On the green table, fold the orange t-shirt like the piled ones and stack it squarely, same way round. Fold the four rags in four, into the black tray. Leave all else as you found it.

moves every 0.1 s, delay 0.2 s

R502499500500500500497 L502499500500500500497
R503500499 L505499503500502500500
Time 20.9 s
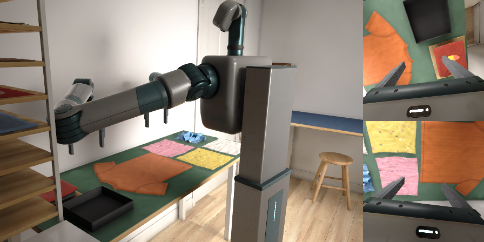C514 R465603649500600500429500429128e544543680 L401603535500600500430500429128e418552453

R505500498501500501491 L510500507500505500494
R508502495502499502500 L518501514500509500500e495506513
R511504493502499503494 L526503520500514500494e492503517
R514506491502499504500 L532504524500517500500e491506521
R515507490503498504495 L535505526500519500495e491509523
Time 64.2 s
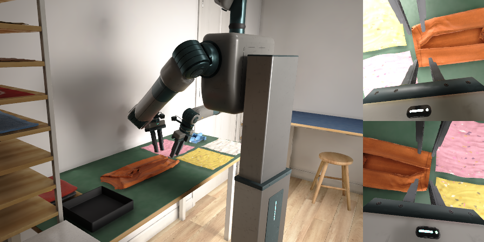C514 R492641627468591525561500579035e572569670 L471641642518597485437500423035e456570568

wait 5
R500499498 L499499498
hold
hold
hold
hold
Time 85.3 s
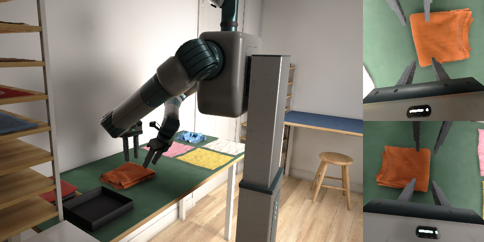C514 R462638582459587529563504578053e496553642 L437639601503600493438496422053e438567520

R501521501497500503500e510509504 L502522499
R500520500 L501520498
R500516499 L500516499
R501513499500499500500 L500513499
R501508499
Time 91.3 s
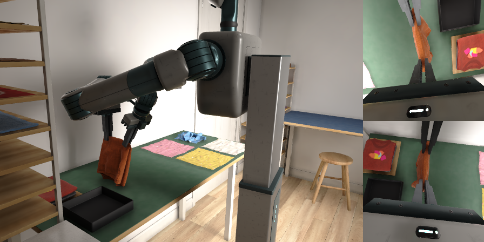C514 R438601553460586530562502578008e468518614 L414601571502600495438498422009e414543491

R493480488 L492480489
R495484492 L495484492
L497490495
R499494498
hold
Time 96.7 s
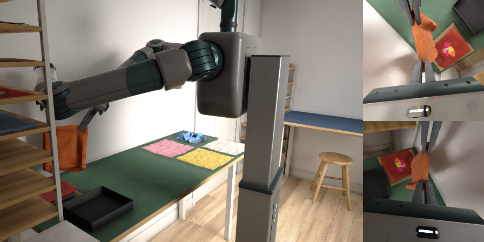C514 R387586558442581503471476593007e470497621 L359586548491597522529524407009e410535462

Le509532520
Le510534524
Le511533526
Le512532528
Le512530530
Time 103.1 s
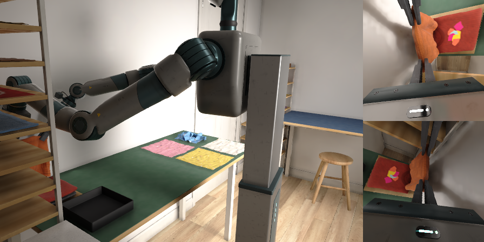C514 R345597549445576465422469554007e464526590 L329596524471595513578531446008e423561485

R524511487502499503500 L522512487502500503500
R526510486502499503500 L523511486502500503500
R527509485502500503500 L524510485502499503500
R527509485502500503500 L524509485502499503500
R527510485501500503500 L524510485502499503500
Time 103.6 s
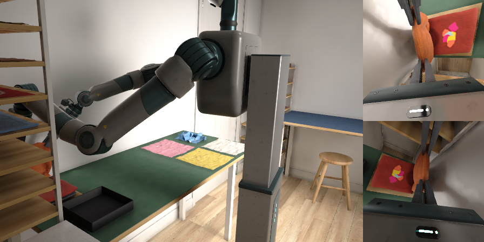C514 R352602544442574467423464553007e466526600 L336602519468593516577536447008e430572479

R526511486501499503500 L523510486502500503500
R525511486501499503500 L523512487502500503500e521522480
R524512487502499503500e500502502 L522512487502500503500
R524513487502500503500e501506502 L522513487502500503500
R523513487502500503500 L521513487502500503500
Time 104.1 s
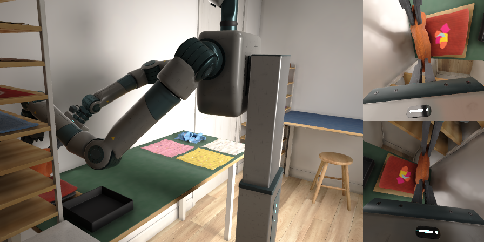C514 R361607538439573469425460552007e466523605 L344607513464591519575540448008e438581472

R521513488502500502500 L519513488
R519512490502500502500 L517512490501500503500
R515509493 L514510492501500502500
R512507494501500502500 L511507494
L507504496
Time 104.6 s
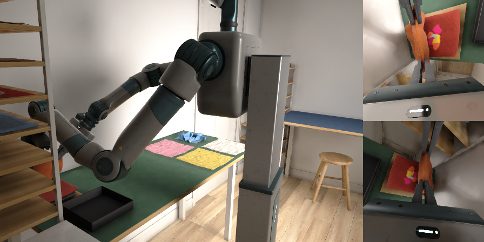C514 R368612533437572471426456551007e467526606 L351612509461590521574544449008e447589464

R505501498
hold
hold
hold
hold
hold
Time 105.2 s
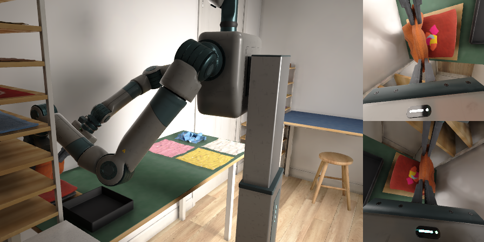C514 R370614532436571471427455551007e468529607 L353614507460589521573545449008e450591462

hold
R503499501
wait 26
R505501499 L504501498501500501500
R508505497501500501500 L507504496501500502500
R513510494502500503500 L512509493502500503500
R516513491502499504500 L516513491502499504500
R518515489503500504500 L518517489502499504500
R519516489503500504500 L519518489502499504500
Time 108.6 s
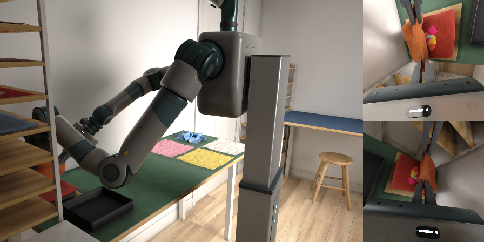C514 R372616531435571472427453550007e468531607 L355616506459588523573547449008e452592461

R519517489503500504500 L519518488503500504500
R519519489503500505500e508524494 L519518489503500504500
R519519489 L518519489503500505500
R519519489502500504500 L518518489
R517517490502500504500 L517518490502500504500
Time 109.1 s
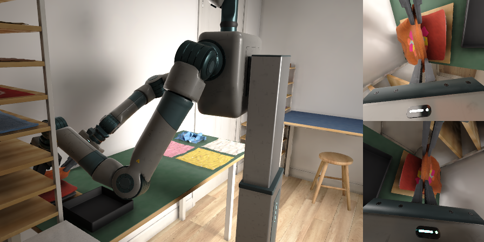C514 R378623526431568474430448549007e471541606 L361623501454585526570552452008e464598455

R515515492502500504500 L515515491502500503500
R513512494502500503500e503512493 L512513493501500503500
R510509496e500503493 L509509495501500502500
R507506497e498498494 L506505497
hold
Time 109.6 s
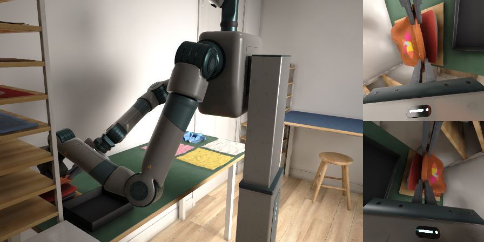C514 R384629523428566476432443547007e474549604 L367629498451583528568556453008e475602451

hold
hold
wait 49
R503500500500500499500 L502500500500500501500
R505501499499500498500 L503502499
R506502498498500497500 L505504499501500502500
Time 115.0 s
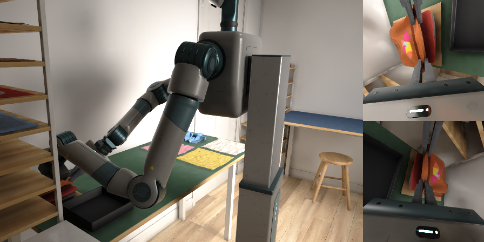C514 R385631522428566476433443547007e473548603 L368631497450582528568557453008e477603450

R506503498497500497500 L505504499
R505502499
hold
hold
L501499500
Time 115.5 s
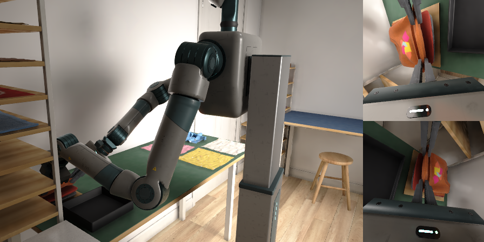C514 R386632521430567475431447549007e474549603 L369632497449581529567558454008e480603450

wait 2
R500497502500500500510 L500497501500500501510
R499496503500500500516 L498496502500500501514
R497495504 L496495503
R496495504500500500511 L496494504500500500512
R495495504 L496494504
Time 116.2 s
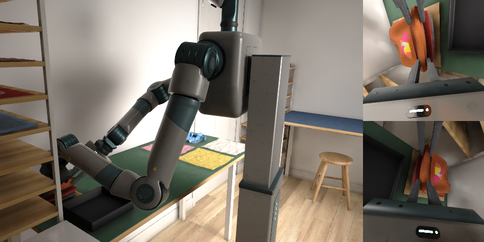C514 R386632522431567475431447549023e474548603 L368632497449581529566559454022e480603450

R496494504 L497494503
R504494500 L503494499
R512493497 L511493494
R520491497 L518490490
R524487500e501494513 L522486490
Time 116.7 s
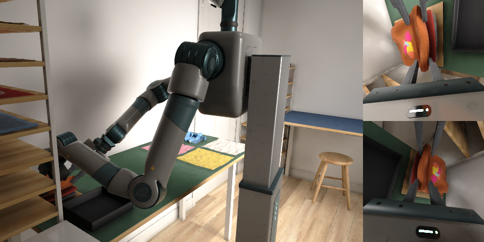C514 R385630523431567475431447549034e473547604 L367630497449581529566559454034e478603451

R525482509 L521480494
R523477517 L519475500
R523476524 L516472504
R523475528 L515472507
R523479530501500498500e504479534 L513476509498501499500
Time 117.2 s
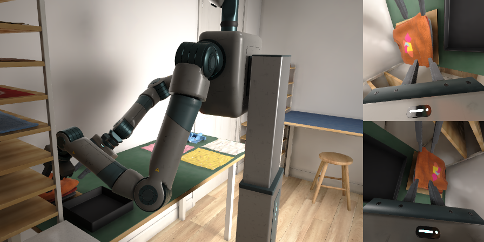C514 R393625524431567475431447549034e474545610 L374624495449581529566559454034e482603447

R524483530501501495500 L512481510496503499500
R524488531502502493500 L511486511494504498500
R524491532502503491500 L510489511493505498500
R524492533503504491500e502475523 L509490513493506498500
R525493533503504490500e502474521 L509491514493506498500
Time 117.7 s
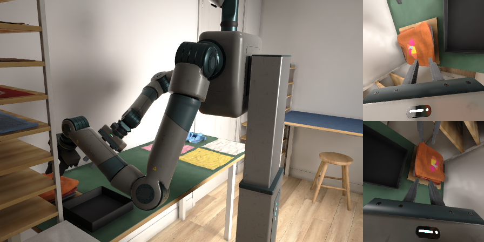C514 R402618535433571476429450549034e476538623 L379617498451583527566556450034e480603447

R525493535503504490500e503474521 L508492514492506498500
R525494535503504490500e505475522 L507492515492506498500
R525494536503504490500e507476524 L506493516492506497500
R525495537503504490500e508478523 L505494517492506497500
R525496538503504490500e509479523 L503494518492506497500
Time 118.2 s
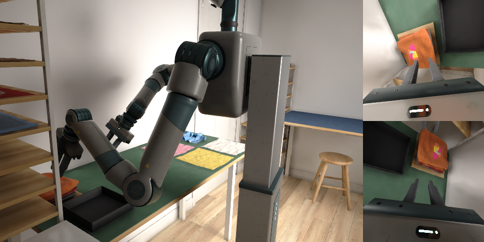C514 R411616548442579482426457551034e478529632 L382614503454586522563549439034e474601449

R525497538502504491500e510478523 L502495519492506498500
R524498535502503491500e510481521 L501496518493506498500
R521498532502503492500e509483518 L501497517494505498500
R517499525502502494500e507488513 L500498514495504499500
R513499520502502495500e506488512 L500498512497503499500
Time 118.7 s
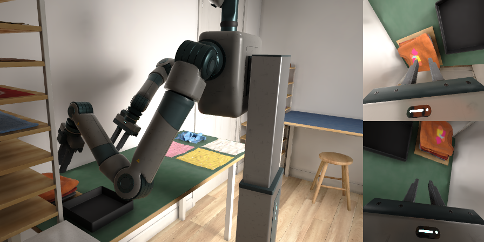C514 R420614562451586487423465554034e482520641 L382612510459590516559540430034e466599454

R509499513
L501499504499501500500
hold
hold
hold
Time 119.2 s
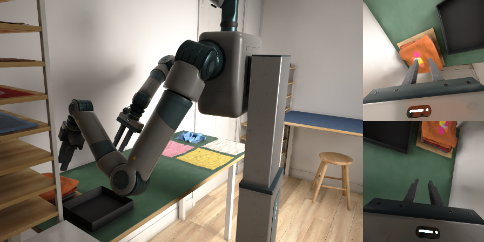C514 R424614568456589489423468555034e484517645 L382612513460591514557537427034e462598457

hold
hold
hold
R500499500
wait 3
L499499503499503500500
L497499507498507500500
L493499512496513499500
L490500515494517499500e477486499
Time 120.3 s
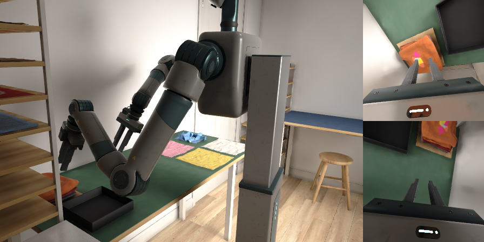C514 R424614568456589489423468555034e484516645 L382612514460591514556536426034e462597457

L487501518493520499500
L486503519493521500500
L485504520493522500500
L484505519493522500500
L483505519493522500500
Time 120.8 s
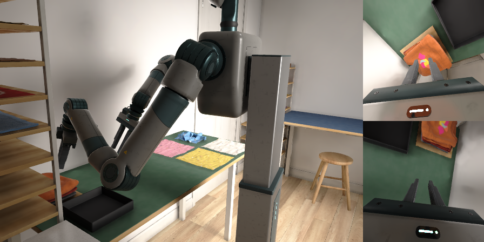C514 R424614568456589490423468555034e484516645 L377613520465592516538529412034e455593457

L483506520493522500497
L483507520492522499497
L482508520492521499500
L481508520492521500500
L481508521493521500500
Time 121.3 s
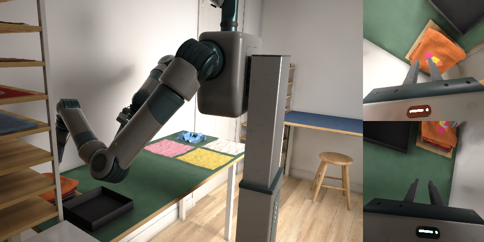C514 R424614568456589490423468555034e484516645 L371616527470594516510520403031e446587459

L480509521493522500500
L480509521493522499500
L476511522494522498500
L472512523494521498500
L469514524494521498500
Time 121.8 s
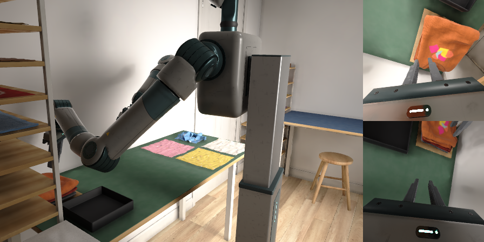C514 R424614568456589490423468555034e484516645 L363620535475596514482510402031e437580466

L467516523494521498500
L470519521494521498500
L474521517494520498500
L483523511494517498500
L491525506496513499500
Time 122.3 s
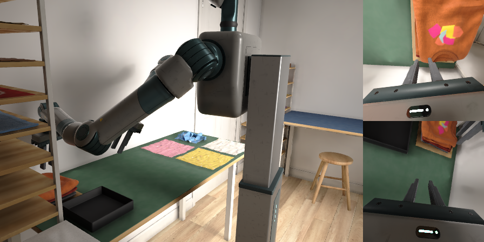C514 R424614568456589490423468555034e484516645 L351627544482598512456503410031e428570479

L497527503497508499500
L500527500
L501524500
L501519500500501501500
L501513500
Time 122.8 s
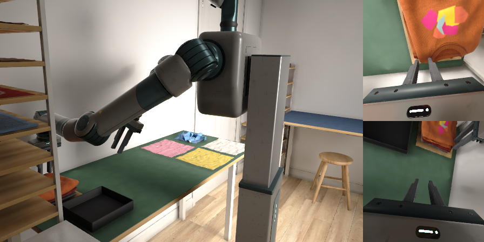C514 R424614568456589489423468555034e484516645 L347637547486599510443500418031e425565489

hold
hold
hold
L502499500
hold
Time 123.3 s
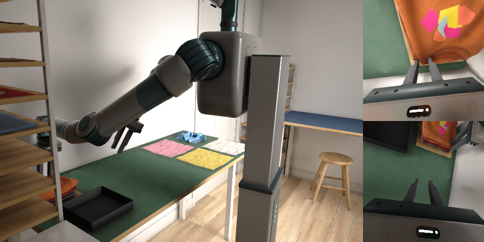C514 R424614568456589489423468555034e484516645 L347642547485598510443500418031e426566490

L502498500500500500495
L501499499
L500499498500500500495
L499499497
L499498497500500500494
L499498496
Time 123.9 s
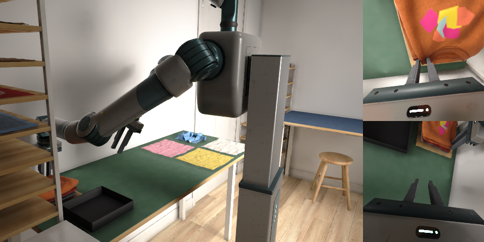C514 R424614568456589489423468555034e484516645 L347642547486598510443500418021e426566490

L499498496500500500495
L499499496
L499499496500500500495
L499499496500500500495
L499499496
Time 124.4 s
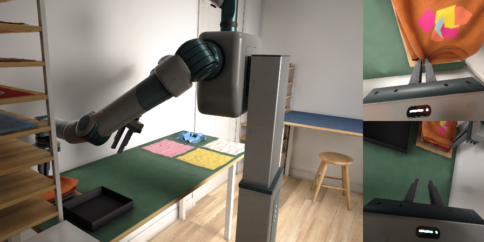C514 R424614568456589489423468555034e484516645 L346642545486598510443500418010e426565490

hold
hold
L501498499
hold
hold
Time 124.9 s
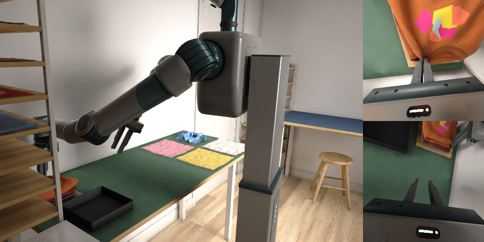C514 R424614568456589489423468555034e484516645 L345642544486599510443500418004e425565490

hold
hold
hold
L502499499
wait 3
L502498500
L503495501499501501500
L505491502497501502500
L507487504495503503500
L508486506494504504500
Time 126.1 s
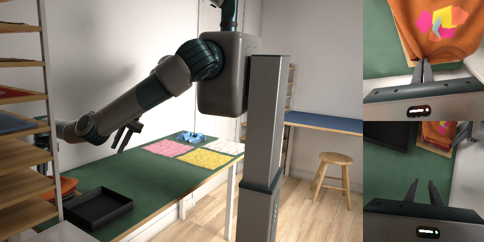C514 R424614568456589489423468555034e484516645 L345641544485598509442499418004e425565489

L509488507492505505500
L511492508492505505500
L511496509492505505500
L511498508493505504500
L509500507494504503500
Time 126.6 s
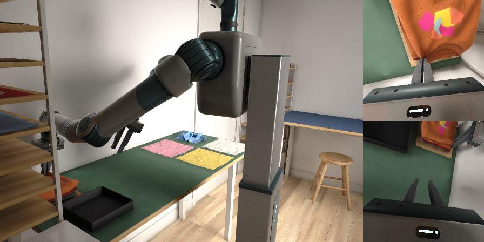C514 R424614568456589489423468555034e484516645 L348638546480598502439489422004e426566489

L507500505496503502500
L505500503
L503500502499501501500
L503499501
hold
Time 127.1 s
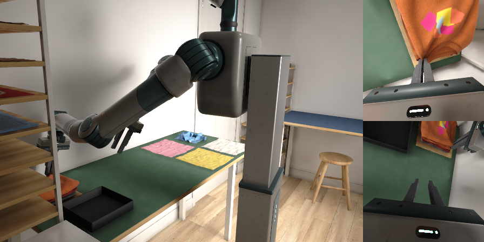C514 R424614568456589489423468555034e484516645 L350638548476597497436482426004e428568491

hold
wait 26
R504499503500500499500 L502499502498500501500
R508499507500500498500 L503499503496500502500
R513499513501500497500 L504499505495500503500
R517499517501501496500 L504499506495500504500
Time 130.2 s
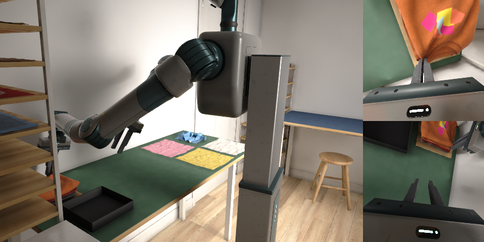C514 R424614568456589489423469555034e484516645 L351638548476597496436481426004e428568491

R514499514
R510499509
R505499504500500499500 L502499500499500501500
hold
hold
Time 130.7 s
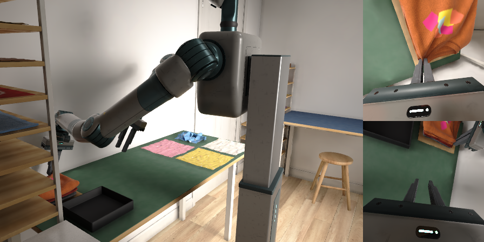C514 R429614573460591490422471555034e486515649 L352638550472596491436475427004e428568494

L501499500
L501499500500500500507
R506499504500500499500 L502499501
R512499511501500497500e504492506 L504499503500500500516
R517499517501500495500e507489510 L505500505
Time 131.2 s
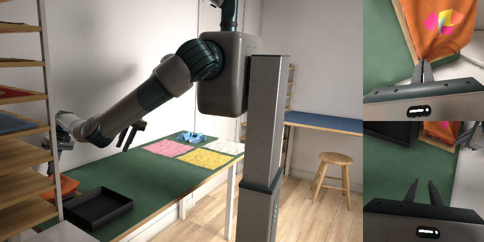C514 R429614573460591490422472555034e487514649 L352639550472596491437474427006e429568494

R520499520501501495500e509489512 L506501506500500500512
R522499522501501494500e510487513 L507501506
R522499522502501494500e511490514 L507501506
R522499522502500494500e511490513 L507496506
R522499522502500494500e511489513 L507489507
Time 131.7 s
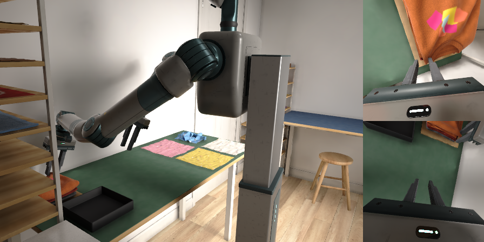C514 R435614579465593491421475555034e490511653 L353639552472596491436474427034e429569495

R522498522502500494500 L510480510501499499500
R522498523502501494500 L515474513503499498500
R523498523501501494500 L522471514505499496500e497497497
R523498522501501494500 L529470512507499494500
R522499522501501494500 L536472510509498492500
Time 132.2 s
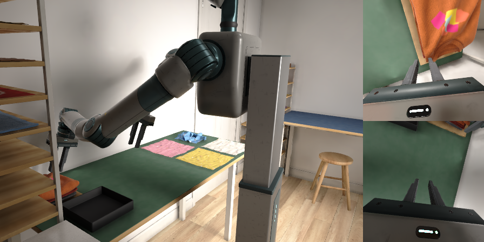C514 R443614587472596493419480555034e494507658 L356635555473596491437475427034e429569495

R522499522502501494500 L541473508509498492500
R522499522502501494500e511490510 L543476506509498492500e504508491
R522498522502500494500 L545478506509498492500e509513487
R522498522502500494500 L545480507508499492500
R522499522502500494500 L545483507505499494500
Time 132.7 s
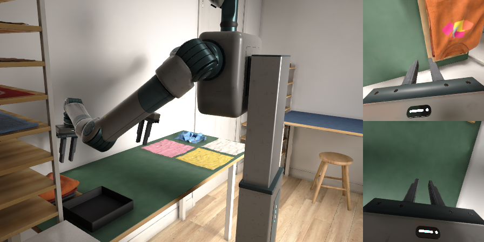C514 R451614596480598495418486556034e500504663 L369625559481598501437489423034e430571490

R522499522501501494500e515498511 L543484508502499495500
R522498522501501494500e519505514 L543485508500500496500
R522498522501501494500e521506516 L543486509499500497500e504504504
R522498522502501494500 L543486510499500497500e498496499
R522498522502500494500 L544488510498500497500e492490496
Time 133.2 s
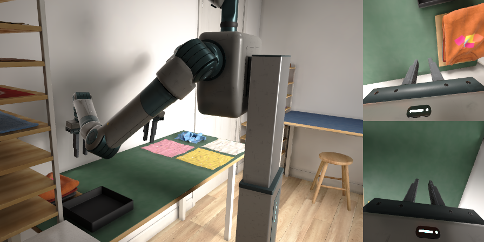C514 R459614604487599497418491556034e506501667 L385618562489599507437499422034e434577487

R522498521502500494500 L544489509e488487495
R521498520502500494500 L542491508498500497500e487486495
R519498518501501494500e515501510 L538494508e488486497
R516499515e515507510 L532496507499500497500e490488499
R512499512501501496500e515511509 L525497505e492490500
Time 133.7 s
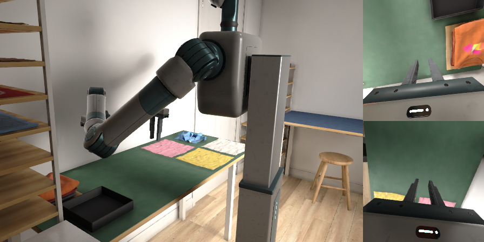C514 R467613613495600499418497557034e513501672 L402614565491600505437499422034e432574485

R509499508 L518498503e495494501
hold
hold
hold
hold
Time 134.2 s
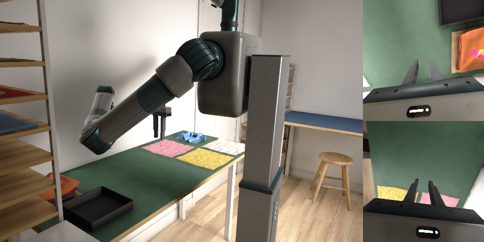C514 R472613617500600500418500557034e518503675 L411613567494600504437499422034e429571485

hold
hold
R500499498
L500499499
hold
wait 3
